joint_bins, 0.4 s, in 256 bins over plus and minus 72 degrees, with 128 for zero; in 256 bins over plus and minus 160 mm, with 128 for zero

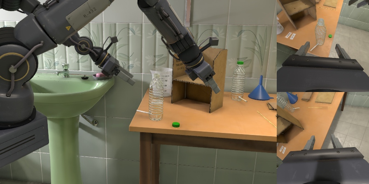R joints 36 41 12 80 102 -20 -104, 623 -524 922, 58 -33 -75, -66 -72 -19, 56. L joints -18 68 16 76 141 -1 -3, 607 -203 910, 45 -66 -60, -82 -57 0, 90. Torso joints 526. Camera -398 -797 1191, 84 47 -28, 49 -87 1

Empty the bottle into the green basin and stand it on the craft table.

done
